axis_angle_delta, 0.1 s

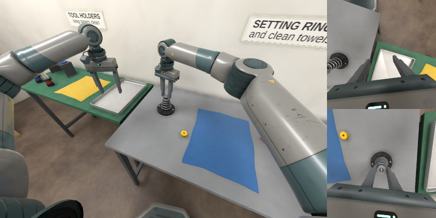R 693 105 938, 0 0 -100, 44 90 0, 37. L 596 392 999, 0 0 -100, -24 97 0, 85. Base. Camera 137 18 1352, 72 13 -68, 18 -98 0

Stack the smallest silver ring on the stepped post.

right position: 0.1 -0.1 -1.0; rotation: 0.30 -0.82 -0.48 0.1; gripper: 0.0
left position: 0.0 0.0 0.0
base: 0.0 0.0 0.0
